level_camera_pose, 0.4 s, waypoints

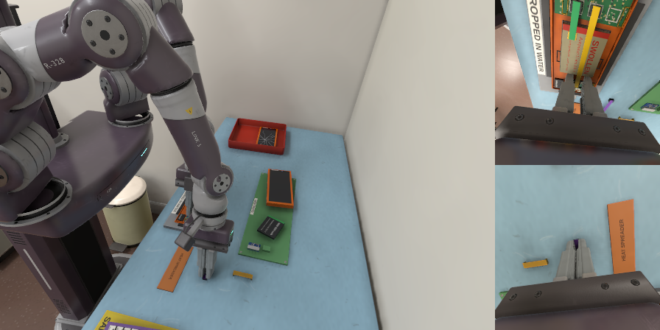R -54 523 338, -4 97 -25, -98 2 21, 6. L -106 510 501, -6 96 -26, 98 1 -21, 16. Base. Camera 540, 4 57 82, 100 -7 0
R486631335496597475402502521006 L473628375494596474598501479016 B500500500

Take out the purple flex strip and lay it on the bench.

R487631334496597475402502521016 L473627375494596474598501479000
